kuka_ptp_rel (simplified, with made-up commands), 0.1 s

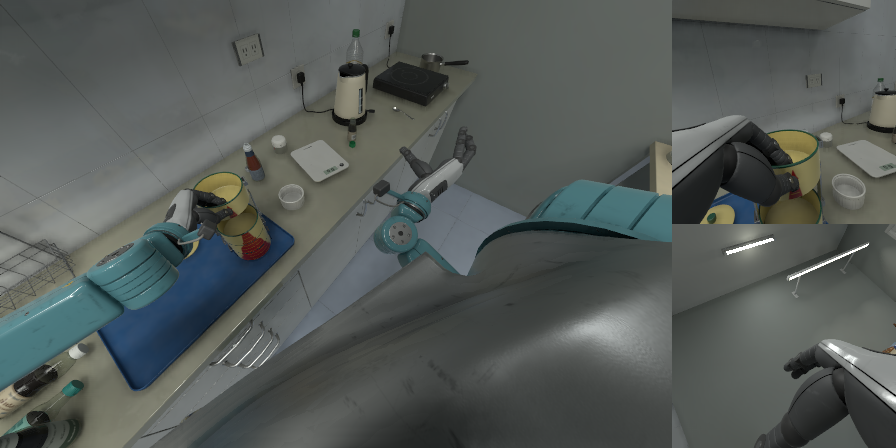R joints -22 14 -4 135 88 79 -34, 311 -436 1202, 81 -58 6, -55 -74 39, 96, tips 15 -12 123, 21 106 124, 4 106 125. L joints 63 34 -85 120 6 -61 114, 471 -9 1112, 26 -61 -75, -96 -9 -25, 0, tips 15 -41 123, 21 -52 124, 4 -51 126. Torso joints 452. Base. Head -34 56. Camera 88 -40 1497, 47 -31 -83, -56 -83 0

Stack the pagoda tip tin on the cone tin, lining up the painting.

L: PTP_REL {A1 -0.86, A2 -0.09, A3 -0.15, A4 -0.76, A5 -1.02, A6 0.74, A7 0.18}
